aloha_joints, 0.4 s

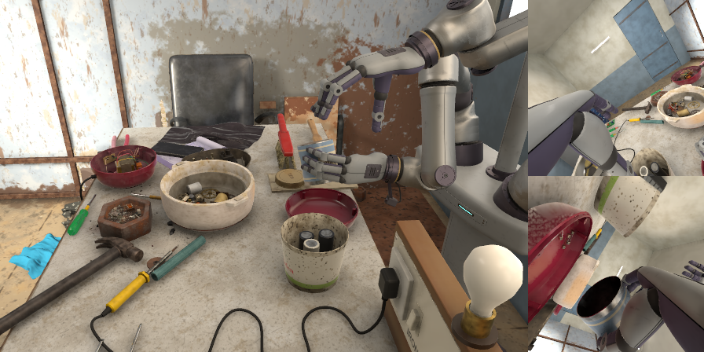R joints -50 67 104 62 -99 -109, 513 -5 145, 59 -81 2, 79 58 20, 77, tips 17 6 137, 27 98 138, 6 99 138, -16 97 134. L joints -15 5 123 -100 21 90, 538 182 329, 35 -2 -94, -94 6 -35, 106, tips 16 10 136, 28 -113 138, 6 -114 138, -17 -114 134. Camera 882 884 628, -22 -85 -48, -97 25 0
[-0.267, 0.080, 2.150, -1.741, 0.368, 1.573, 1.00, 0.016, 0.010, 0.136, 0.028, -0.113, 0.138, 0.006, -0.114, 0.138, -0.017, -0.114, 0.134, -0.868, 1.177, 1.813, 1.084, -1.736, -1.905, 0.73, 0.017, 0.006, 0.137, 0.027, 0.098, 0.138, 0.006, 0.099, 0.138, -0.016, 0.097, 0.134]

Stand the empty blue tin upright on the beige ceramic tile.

[-0.267, 0.080, 2.150, -1.741, 0.368, 1.573, 1.00, 0.016, 0.010, 0.137, 0.028, -0.112, 0.138, 0.005, -0.114, 0.138, -0.018, -0.114, 0.134, -0.807, 0.934, 1.956, 1.159, -1.465, -1.475, 0.59, 0.019, 0.059, 0.125, 0.027, 0.071, 0.136, 0.005, 0.080, 0.135, -0.017, 0.089, 0.134]
